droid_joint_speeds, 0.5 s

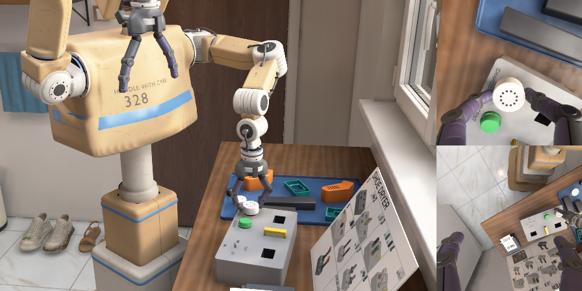R joints 164 4 -143 80 -85 77 40, 342 -226 1364, 0 0 -100, 0 100 0, 126, tips 0 -74 146, 0 74 147. L joints 92 2 -113 82 -67 4 45, 388 86 938, 0 -1 -100, 59 81 0, 38, tips 0 27 145, 0 -27 146. Torso joints 605. Base. Camera 1117 -924 1626, -60 71 -38, 77 64 -1

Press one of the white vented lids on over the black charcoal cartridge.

[0.00, -0.01, -0.01, -0.01, 0.00, 0.00, 0.00, 0.00, 0.000, 0.000, 0.000, 0.000, 0.000, 0.000, -0.06, -0.01, -0.03, -0.06, 0.04, -0.03, -0.04, 0.82, 0.000, 0.000, 0.000, 0.000, 0.000, 0.000, 0.000, 0.000, 0.000, 0.000]
